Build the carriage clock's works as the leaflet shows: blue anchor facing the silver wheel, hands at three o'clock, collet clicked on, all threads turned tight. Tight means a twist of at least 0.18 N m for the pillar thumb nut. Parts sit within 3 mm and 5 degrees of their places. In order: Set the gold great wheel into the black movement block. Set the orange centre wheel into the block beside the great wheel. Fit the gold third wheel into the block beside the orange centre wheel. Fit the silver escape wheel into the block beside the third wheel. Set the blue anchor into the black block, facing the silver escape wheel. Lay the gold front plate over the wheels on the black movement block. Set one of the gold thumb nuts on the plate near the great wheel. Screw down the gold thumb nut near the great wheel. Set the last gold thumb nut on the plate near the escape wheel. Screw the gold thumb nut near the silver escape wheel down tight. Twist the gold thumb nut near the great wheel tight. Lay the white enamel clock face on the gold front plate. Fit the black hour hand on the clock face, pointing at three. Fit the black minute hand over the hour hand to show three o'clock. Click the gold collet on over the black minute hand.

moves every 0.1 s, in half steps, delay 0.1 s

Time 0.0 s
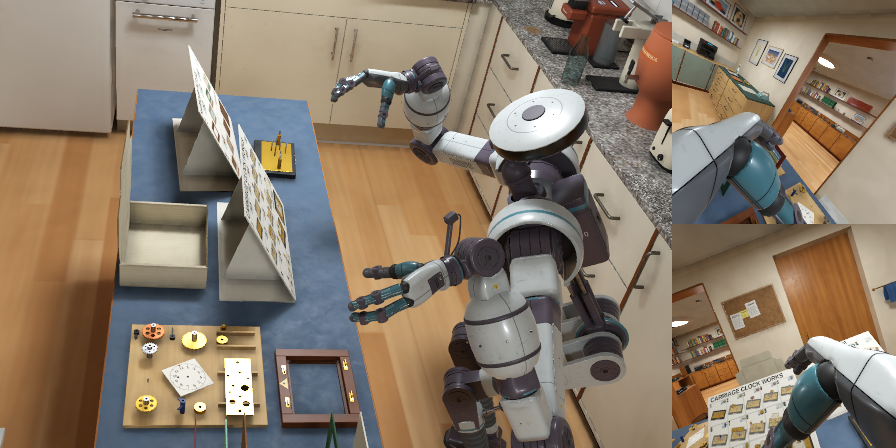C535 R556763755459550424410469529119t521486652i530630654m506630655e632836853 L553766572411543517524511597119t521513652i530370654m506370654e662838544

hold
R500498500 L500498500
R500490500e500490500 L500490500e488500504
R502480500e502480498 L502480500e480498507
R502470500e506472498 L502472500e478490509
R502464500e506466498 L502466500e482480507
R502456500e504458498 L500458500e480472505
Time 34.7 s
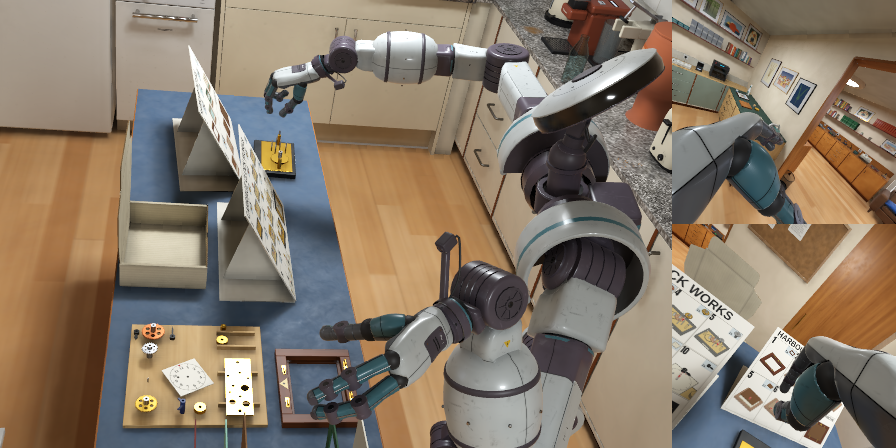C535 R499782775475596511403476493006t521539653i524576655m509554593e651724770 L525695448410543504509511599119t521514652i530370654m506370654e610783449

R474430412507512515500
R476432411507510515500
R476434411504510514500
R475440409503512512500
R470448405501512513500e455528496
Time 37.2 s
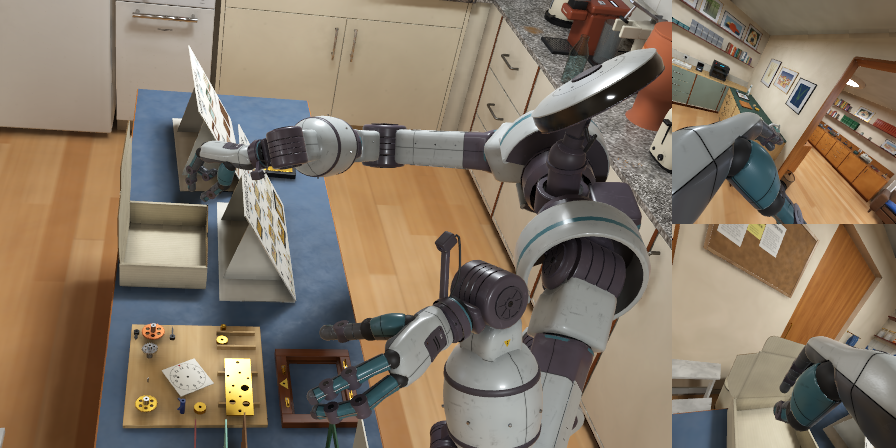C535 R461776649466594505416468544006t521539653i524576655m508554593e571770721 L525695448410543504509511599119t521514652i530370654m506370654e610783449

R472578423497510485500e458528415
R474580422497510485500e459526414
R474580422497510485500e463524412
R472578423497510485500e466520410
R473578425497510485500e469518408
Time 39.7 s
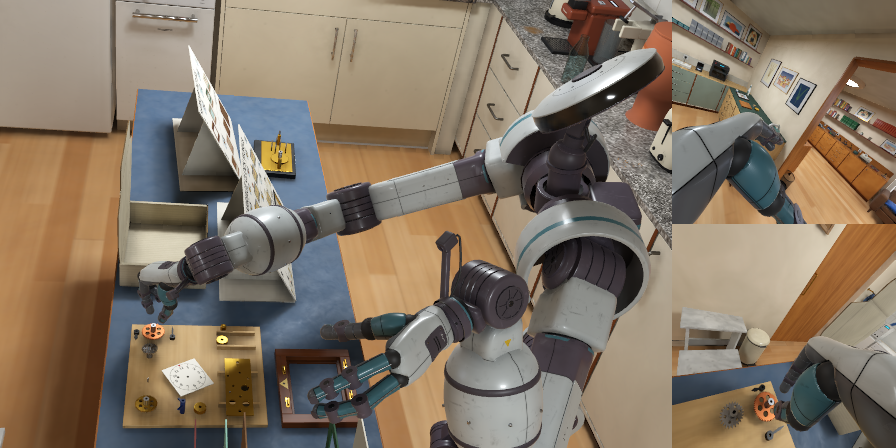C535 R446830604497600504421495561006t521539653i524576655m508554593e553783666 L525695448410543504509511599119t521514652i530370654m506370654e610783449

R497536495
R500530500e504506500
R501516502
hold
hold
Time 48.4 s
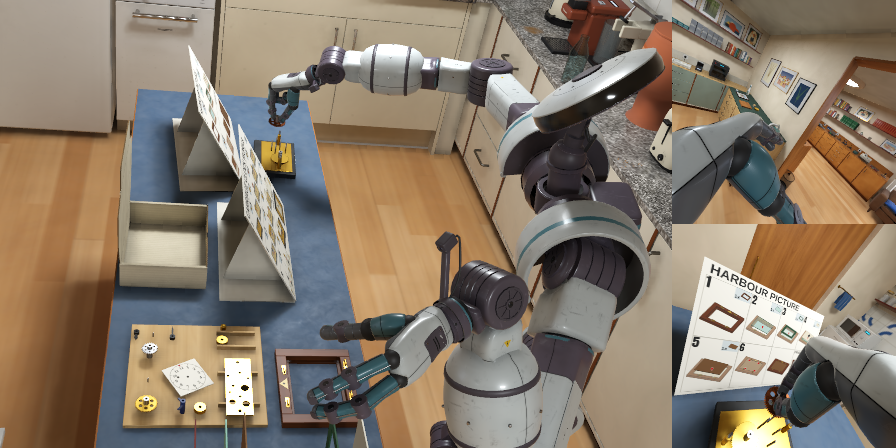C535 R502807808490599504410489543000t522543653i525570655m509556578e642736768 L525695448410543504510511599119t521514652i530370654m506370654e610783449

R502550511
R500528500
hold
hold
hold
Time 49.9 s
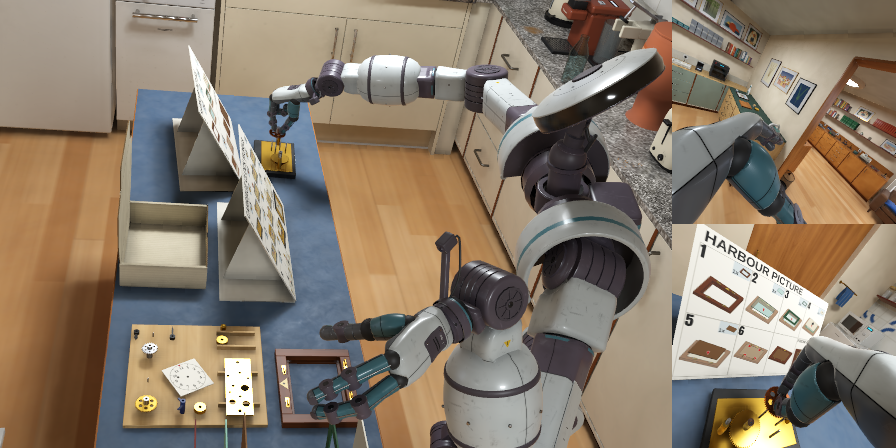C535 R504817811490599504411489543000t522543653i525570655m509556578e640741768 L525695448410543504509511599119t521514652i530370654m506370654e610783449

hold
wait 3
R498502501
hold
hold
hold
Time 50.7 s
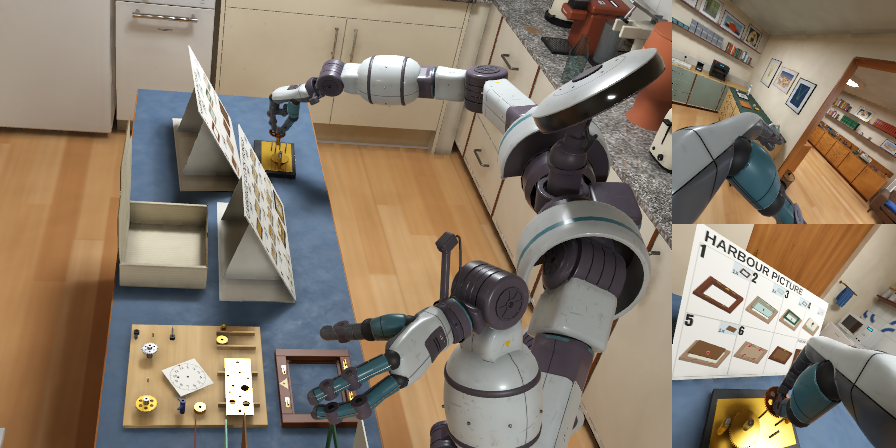C535 R503817812490599504411489543000t522543653i525570655m509556578e640741767 L525695448410543504509511599119t521514652i530370654m506370654e610783449

hold
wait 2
R500496500
R500488500
hold
hold
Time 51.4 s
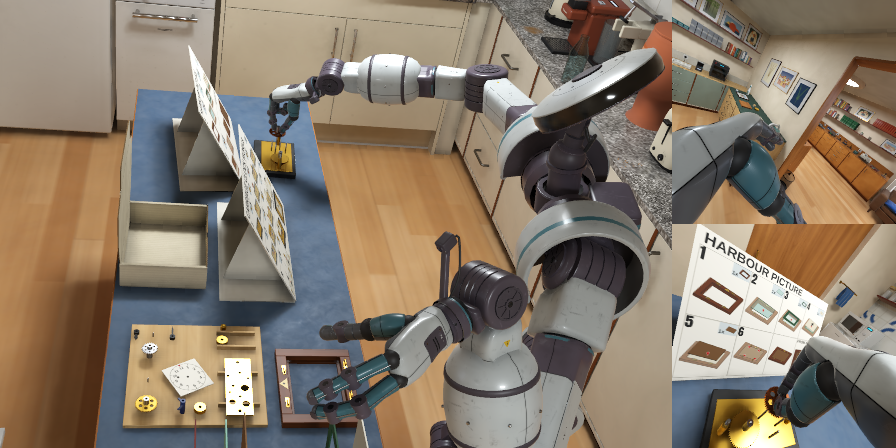C535 R503816812490599504411489543000t522543653i525570655m509556578e640740768 L525695448410543504509511599119t521514652i530370654m506370654e610783449

R500500500
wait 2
R502502499498500504500
R502506499497500507500
R503508501497500507500
R501506502
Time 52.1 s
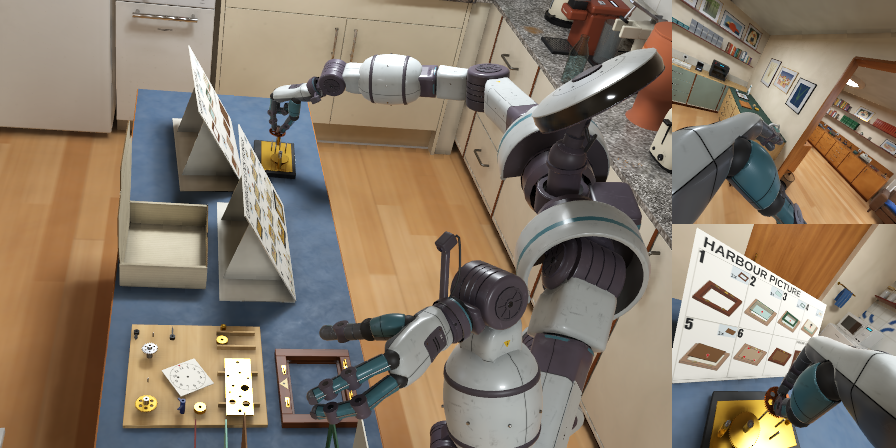C535 R504817811486599503411486544000t522543653i525570655m509556578e641740768 L525695448410543504509511599119t521514652i530370654m506370654e610783449

R499506503
R498506501
hold
R500500500
R500500500
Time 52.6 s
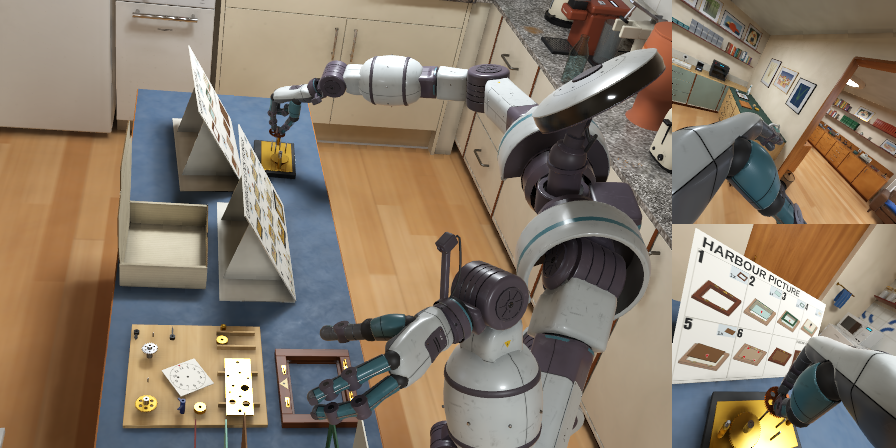C535 R504817812486599502411486544000t522543653i525570655m509556578e641740768 L525695448410543504509511599119t521514652i530370654m506370654e610783449

hold
hold
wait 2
R499502498
R500504500
R500504500
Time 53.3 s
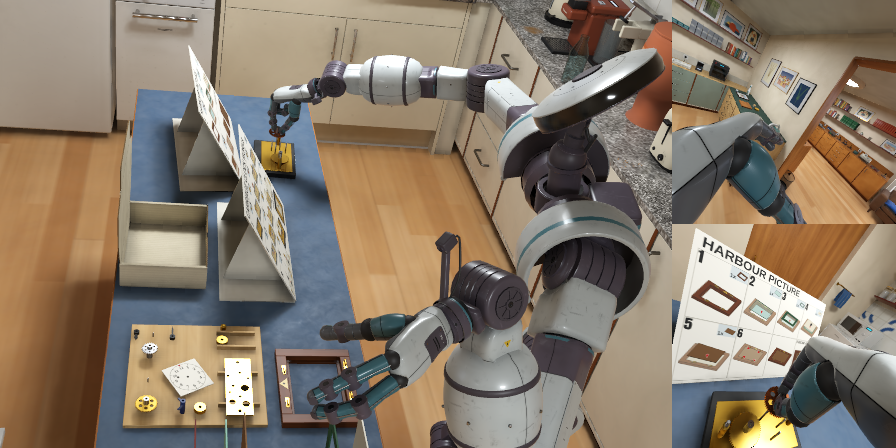C535 R503817812486599503411486544000t522543653i525570655m509556578e641740768 L525695448410543504509511599119t521514652i530370654m506370654e610783449

hold
hold
hold
hold
R500498500
R500494500
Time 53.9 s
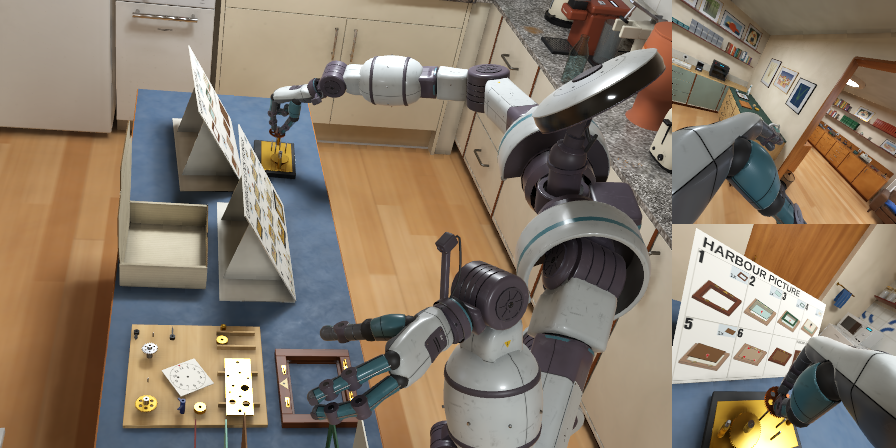C535 R504817812486599503411486544000t522543653i525570655m509556578e641740768 L525695448410543504509511599119t521514652i530370654m506370654e610783449

R501492497
R502490496
hold
hold
hold
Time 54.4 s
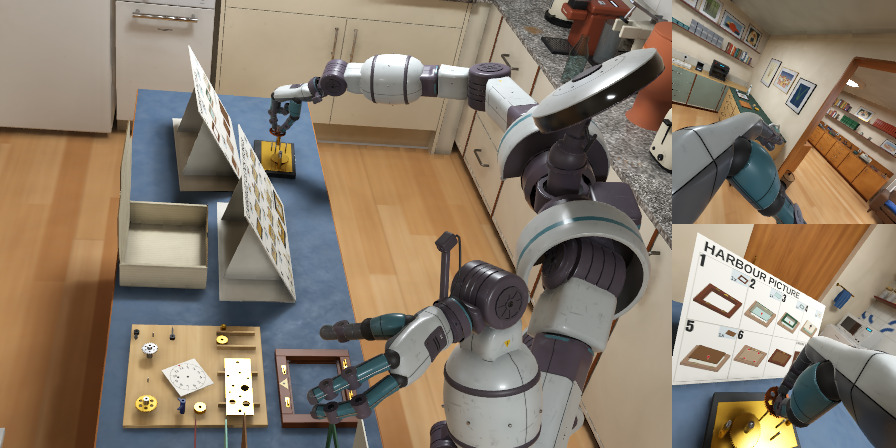C535 R504816811486599503411486544000t522543653i525570655m509556578e642739768 L525695448410543504509511599119t521514652i530370654m506370654e610783449

hold
hold
Rt500511496
R502502499
R502504499499500498500
R500506500
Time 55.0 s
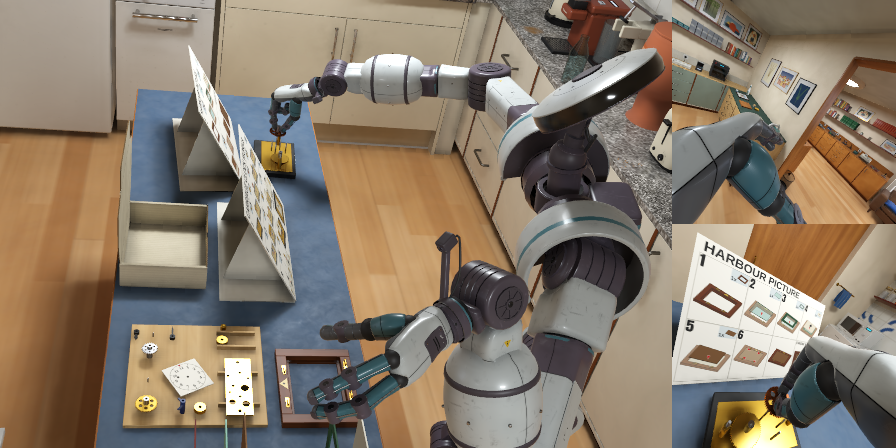C535 R504816811486599502411486544000t522544653i525570655m509556578e642739768 L525695448410543504509511599119t521514652i530370654m506370654e610783449

R499504503
R499504503
R499504503
R498504501
R500504500
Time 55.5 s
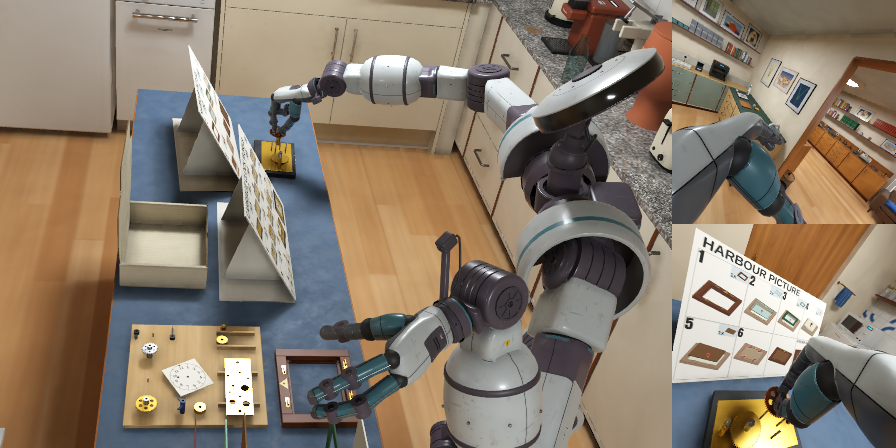C535 R504817812487599502411487544000t522544652i525570655m509556578e641740768 L525695448410543504509511599119t521514652i530370654m506370654e610783449

R499506498
R499508498
R500500500
hold
hold
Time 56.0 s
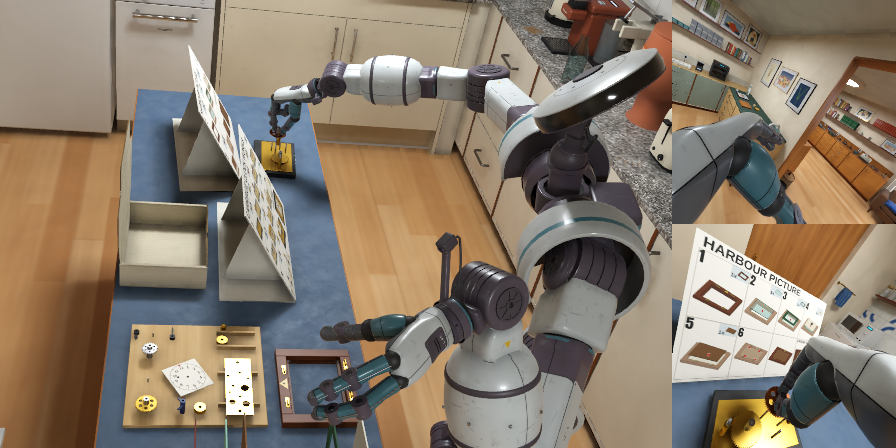C535 R504817811487599502411487544000t522544652i525570655m509556578e641740768 L525695448410543504509511599119t521514652i530370654m506370654e610783449

hold
hold
hold
R500502500
hold
R500504500
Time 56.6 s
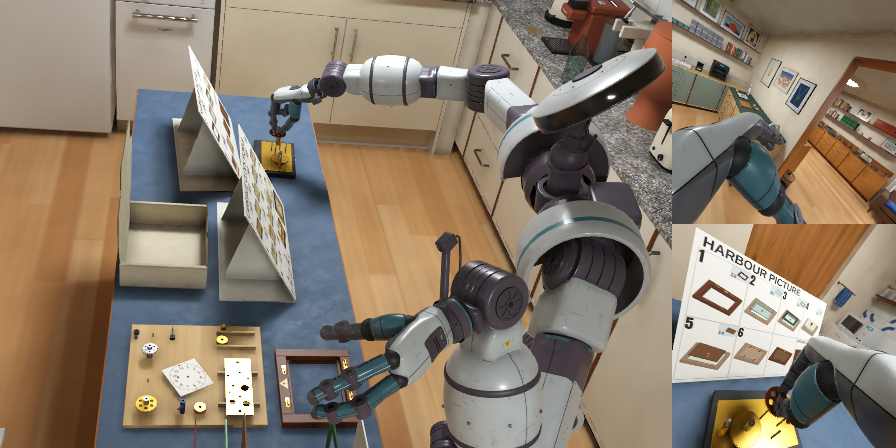C535 R504818812486599502411487544000t522544652i525570655m509556578e641740768 L525695448410543504509511599119t521514652i530370654m506370654e610783449

hold
hold
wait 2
R500494500
R500488500
R498488501
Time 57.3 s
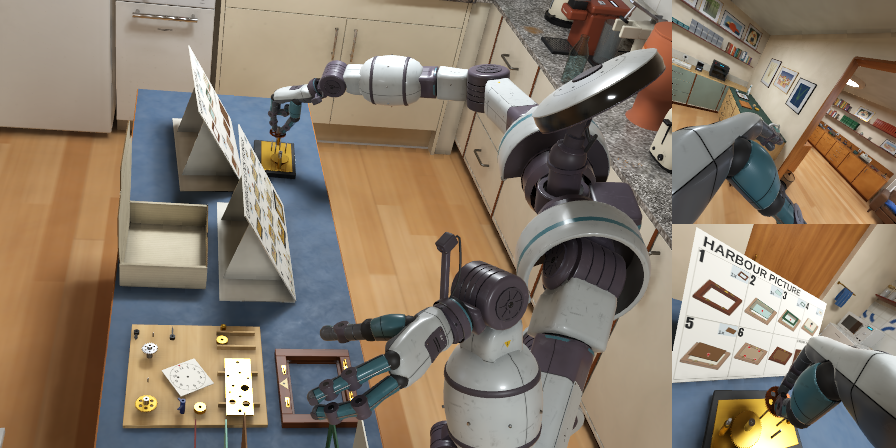C535 R504817811487599502411487544000t522544652i525570655m509556578e641740768 L525695448410543504509511599119t521514652i530370654m506370654e610783449

hold
hold
hold
R501502497
R500504496498500497500
R500504496
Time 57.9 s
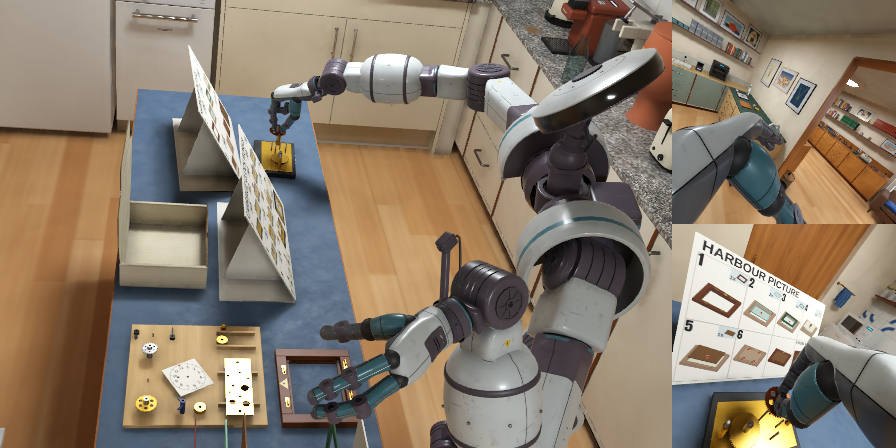C535 R504816811486599502411487544000t522544652i525570655m509556578e642740768 L525695448410543504509511599119t521514652i530370654m506370654e610783449

R499504498
R498504501t501510498i501489496
R499504503
R499504503
R499504503
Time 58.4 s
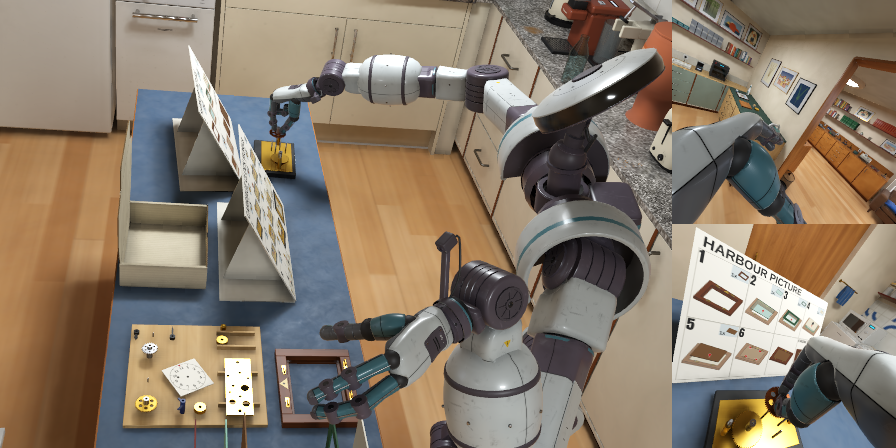C535 R504817811488599501411489544000t522543653i524570655m509556578e641741768 L525695448410543504509511599119t521514652i530370654m506370654e610783449

R500504500
R500500500
hold
hold
hold
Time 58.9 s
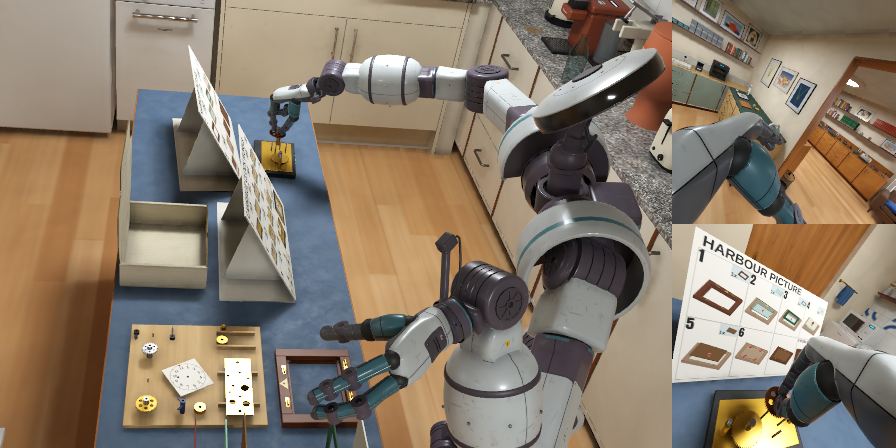C535 R504818811488599501411489544000t522543653i524570655m509556578e641741767 L525695448410543504509511599119t521514652i530370654m506370654e610783449

hold
hold
R498502501
hold
hold
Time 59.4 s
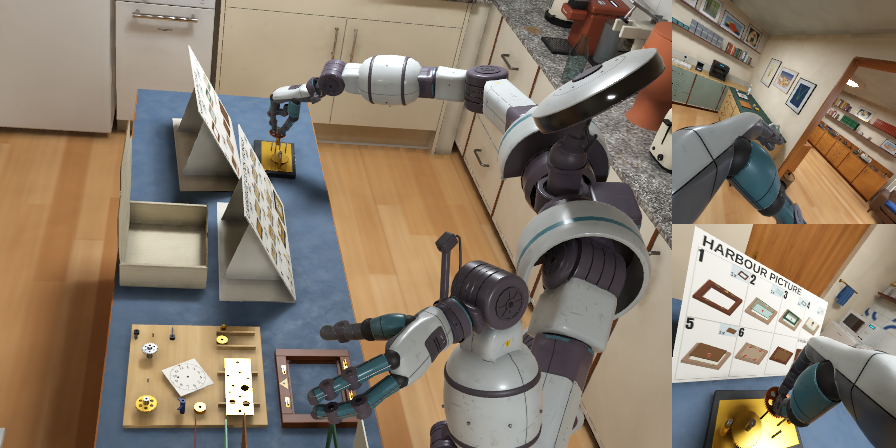C535 R504818811488599501411489544000t522543653i524570655m509556578e640741767 L525695448410543504509511599119t521514652i530370654m506370654e610783449

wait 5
R500502500
hold
R501500497
R501500497
R502502499
R500504500
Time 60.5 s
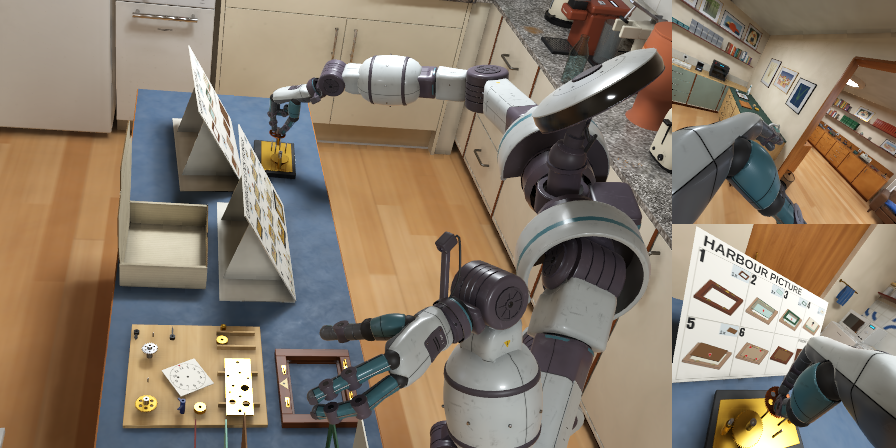C535 R504818811488599501411489544000t522543653i524570655m509556578e641741768 L525695448410543504509511599119t521514652i530370654m506370654e610783449

R500504500
R499504498
R500504500
R500504500
R500504500
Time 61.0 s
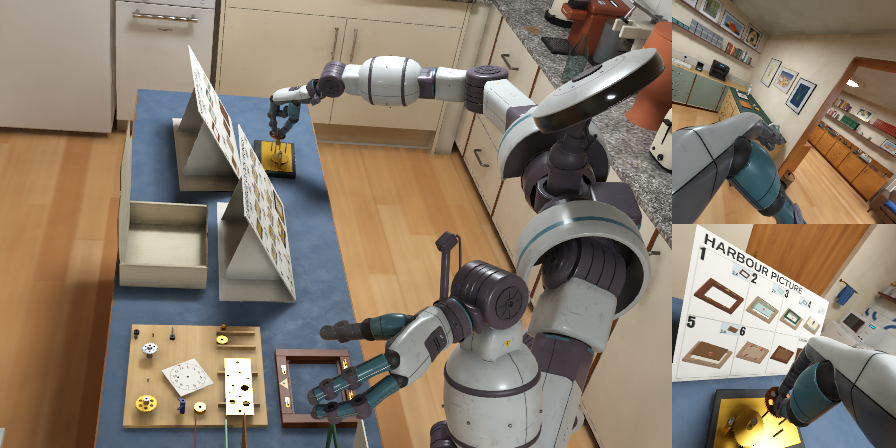C535 R504819811488599501411489544000t522543653i524570655m509556578e641741767 L525695448410543504509511599119t521514652i530370654m506370654e610783449

hold
hold
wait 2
R500504500
R500510500
R500512500
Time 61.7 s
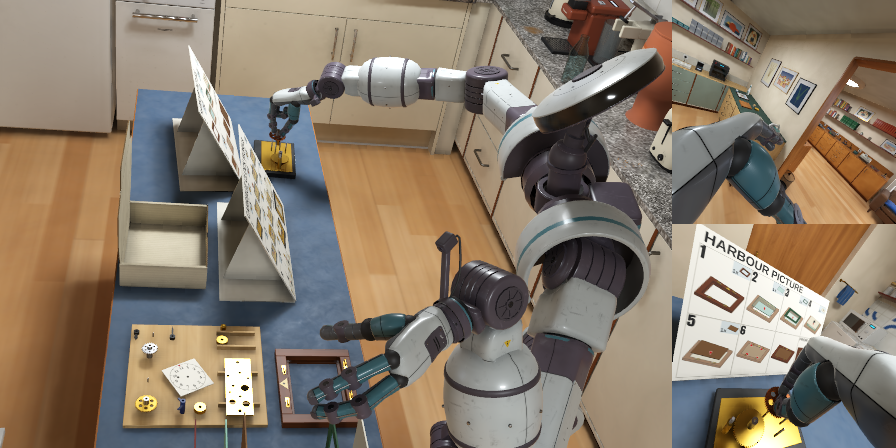C535 R504820811488599501411489544000t522543653i524570655m509556578e640741767 L525695448410543504509511599119t521514652i530370654m506370654e610783449

R501512502
R501512502
R500514500
R500500500
hold
